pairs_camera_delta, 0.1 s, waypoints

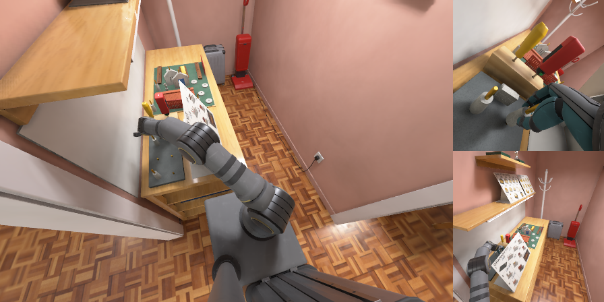R -316 -87 796, 0 53 85, 0 -85 53, 14, tips 12 27 105, 18 55 106, 3 53 105. Base. Head -15 58. Camera 715, 0 -53 -85

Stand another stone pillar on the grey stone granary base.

position x=+0 y=+0 z=+0 grip=-14 thumb thumb_x=+2 thumb_y=+12 thumb_z=-3 index index_x=+0 index_y=-9 index_z=-3 middle middle_x=+1 middle_y=-2 middle_z=-2 | head pan=+0.1 tilt=-0.4
